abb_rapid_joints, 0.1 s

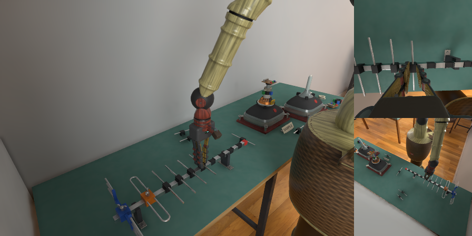R joints -43 24 42 91 0 23 39, 408 354 866, 0 0 -100, 7 -100 0, 19. Torso joints 321. Base. Camera -126 794 1432, 75 -47 -47, -55 -83 -5
MoveAbsJ [-43.0,23.6,42.2,91.1,0.2,22.5,39.1], vmax, fine, tool0;
g_MoveTo 18.8;
Set_torso [320.8];
Set_base [0.0,0.0,0.0];

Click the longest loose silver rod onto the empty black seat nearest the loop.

MoveAbsJ [-43.0,24.9,42.7,90.3,0.3,21.5,39.0], vmax, fine, tool0;
g_MoveTo 9.0;
